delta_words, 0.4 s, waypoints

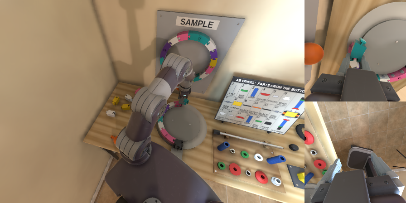R 457 660 -123, 0 100 0, -25 0 -97, 94. L 201 683 511, 0 100 0, -3 0 -100, 32. Base. Head 40 54. Camera 1496, 0 81 59, 100 0 0

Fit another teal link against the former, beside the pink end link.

R right 0 L right 21 down 11 away 10 cw 6 close 32 E499500
